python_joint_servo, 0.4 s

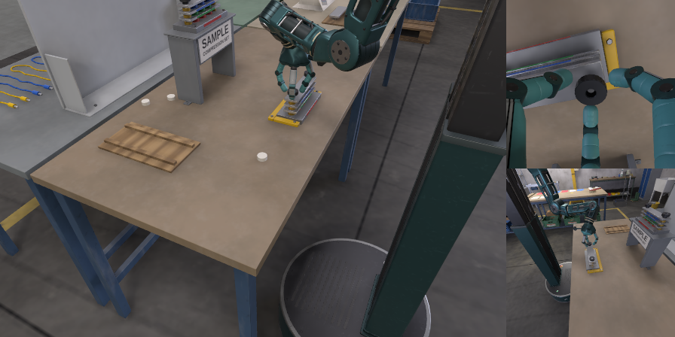R joints 23 8 91 -40 -109 -81, 350 -189 903, 0 0 -100, 68 73 0, 45, tips 0 -31 152, 27 15 152, -27 16 152. Torso joints 828. Base. Camera -4 763 1442, 36 -67 -65, -89 -45 -2
arm.servo_j([0.407, 0.140, 1.582, -0.695, -1.905, -1.405])
arm.gripper.move(0.045)
arm.move_thumb(0.000, -0.031, 0.152)
arm.move_index(0.027, 0.015, 0.152)
arm.move_middle(-0.027, 0.016, 0.152)
torso.move(0.828)
base.move(0.000, 0.000, 0.000)

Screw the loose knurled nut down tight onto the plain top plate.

arm.servo_j([0.423, -0.036, 1.790, -0.595, -1.377, -2.117])
arm.gripper.move(0.042)
arm.move_thumb(0.000, -0.029, 0.152)
arm.move_index(0.024, 0.014, 0.151)
arm.move_middle(-0.024, 0.014, 0.151)
